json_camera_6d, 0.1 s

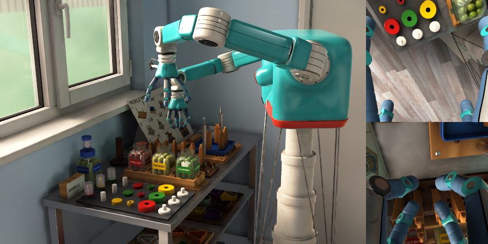R -18 18 2118, 6 99 16, 27 14 -95, 30, tips 0 -22 123, 22 0 123, 0 21 123, -22 0 123. L -53 -81 1650, 2 96 27, 5 -27 96, 126, tips 0 73 123, 73 0 123, 0 -73 123, -73 0 123. Base. Camera 732, -1 -96 -27
{"right": {"position": [-0.018, 0.018, 2.118], "rotation": [0.961, -0.098, 0.259, 0.271, 0.137, -0.953], "gripper": 0.030, "thumb": [0.000, -0.022, 0.123], "index": [0.022, 0.000, 0.123], "middle": [0.000, 0.021, 0.123], "ring": [-0.022, 0.000, 0.123]}, "left": {"position": [-0.053, -0.081, 1.650], "rotation": [-0.999, 0.002, 0.049, 0.047, -0.268, 0.962], "gripper": 0.126, "thumb": [0.000, 0.073, 0.123], "index": [0.073, 0.000, 0.123], "middle": [0.000, -0.073, 0.123], "ring": [-0.073, 0.000, 0.123]}, "base": [0.000, 0.000, 0.000]}

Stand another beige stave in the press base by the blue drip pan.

{"right": {"position": [-0.058, 0.029, 2.088], "rotation": [0.824, -0.170, 0.541, 0.564, 0.146, -0.813], "gripper": 0.030, "thumb": [0.000, -0.022, 0.123], "index": [0.022, 0.000, 0.123], "middle": [0.000, 0.022, 0.123], "ring": [-0.021, 0.000, 0.123]}, "left": {"position": [-0.053, -0.081, 1.650], "rotation": [-0.999, 0.002, 0.049, 0.047, -0.268, 0.962], "gripper": 0.126, "thumb": [0.000, 0.073, 0.123], "index": [0.073, 0.000, 0.123], "middle": [0.000, -0.073, 0.123], "ring": [-0.073, 0.000, 0.123]}, "base": [0.000, 0.000, -0.001]}
